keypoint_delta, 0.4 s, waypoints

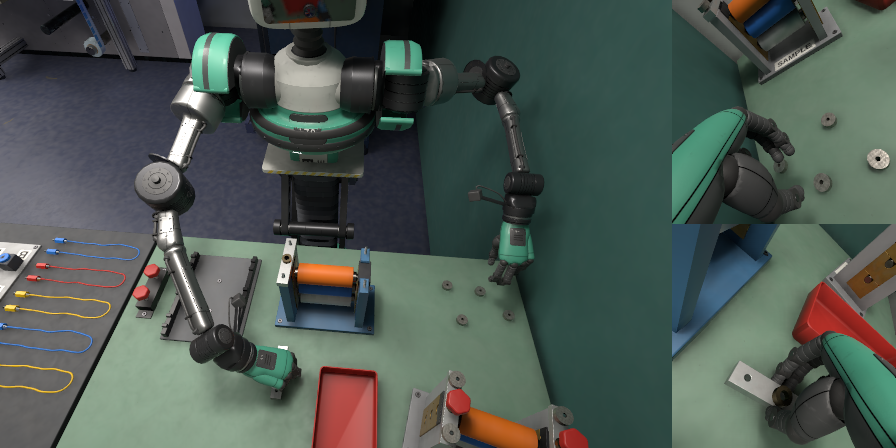R -116 834 233, -1 100 0, 100 1 -7, 19, tips 15 27 124, 24 60 125, 6 61 125, -9 40 59, -21 40 53. L 400 732 446, 0 100 0, 8 0 100, 33, tips 15 -23 125, 24 -70 126, 7 -71 125, -10 -41 66, -21 -39 60. Base. Camera 849, 1 78 62, 100 -1 0

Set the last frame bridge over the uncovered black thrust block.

R510465508514500499485500501t502520494i499490497m500491496r499501498l500501498 L500500500500500505500500496t500500500i500500500m500500500r500500500l501500500 B500500500
